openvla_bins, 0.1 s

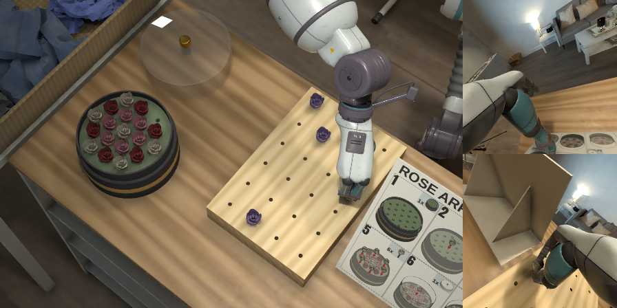R 246 59 1480, 3 46 89, -19 87 -45, 14, tips 21 32 153, 24 80 155, 8 54 87. L 417 258 1144, 3 45 89, 30 -85 42, 119, tips 21 13 152, 30 -130 154, 6 -130 154. Camera 1441, -3 -45 -89

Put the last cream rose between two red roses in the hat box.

127 121 114 128 128 128 0 128 128 128 128 128 128 128 128 128 128 128 128 128 128 128 255 128 128 128 128 128 128 128 128 128
